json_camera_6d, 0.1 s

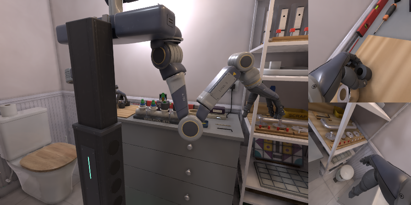R 425 49 633, 0 97 24, 100 0 2, 96, tips 15 -12 123, 21 106 124, 4 106 125, -13 107 122, -28 104 102. L -288 12 1402, 1 97 23, -75 16 -64, 48, tips 15 -13 125, 24 -76 126, 6 -76 126, -10 -40 66, -22 -39 59. Base. Camera 388, -1 -97 -24
{"right": {"position": [0.425, 0.049, 0.633], "rotation": [-0.020, -0.239, 0.971, 1.000, -0.003, 0.020], "gripper": 0.096, "thumb": [0.015, -0.012, 0.123], "index": [0.021, 0.106, 0.124], "middle": [0.004, 0.106, 0.125], "ring": [-0.013, 0.107, 0.122], "little": [-0.028, 0.104, 0.102]}, "left": {"position": [-0.288, 0.012, 1.402], "rotation": [0.656, 0.172, -0.735, -0.755, 0.160, -0.636], "gripper": 0.048, "thumb": [0.015, -0.013, 0.125], "index": [0.024, -0.076, 0.126], "middle": [0.006, -0.076, 0.126], "ring": [-0.010, -0.040, 0.066], "little": [-0.022, -0.039, 0.059]}, "base": [0.000, 0.000, 0.000]}

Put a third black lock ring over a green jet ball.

{"right": {"position": [0.425, 0.049, 0.633], "rotation": [-0.020, -0.238, 0.971, 1.000, -0.002, 0.020], "gripper": 0.096, "thumb": [0.015, -0.012, 0.123], "index": [0.021, 0.106, 0.124], "middle": [0.004, 0.106, 0.125], "ring": [-0.013, 0.107, 0.122], "little": [-0.028, 0.104, 0.102]}, "left": {"position": [-0.288, 0.008, 1.401], "rotation": [0.666, 0.177, -0.725, -0.746, 0.158, -0.647], "gripper": 0.031, "thumb": [0.016, -0.029, 0.123], "index": [0.023, -0.070, 0.125], "middle": [0.006, -0.069, 0.124], "ring": [-0.010, -0.040, 0.064], "little": [-0.021, -0.039, 0.056]}, "base": [0.000, 0.000, 0.000]}
